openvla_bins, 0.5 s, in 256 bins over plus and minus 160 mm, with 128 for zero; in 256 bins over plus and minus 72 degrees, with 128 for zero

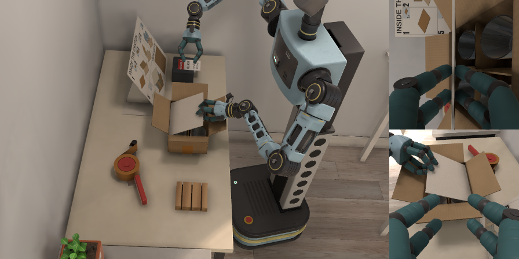R -23 -313 1984, -11 99 -9, -99 -11 2, 34, tips 19 -25 131, 19 25 131, -19 25 131, -19 -25 132. L 28 -80 1926, -85 -1 53, 43 59 69, 1, tips 18 8 131, 19 -10 131, -19 -9 131, -19 8 131. Base. Camera 1609, 6 -64 -77

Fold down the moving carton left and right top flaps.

128 128 128 128 128 128 81 128 128 128 128 128 128 128 128 128 128 128 128 129 128 128 128 128 128 41 128 134 128 128 123 128 128 122 128 128 135 128 128 128 128
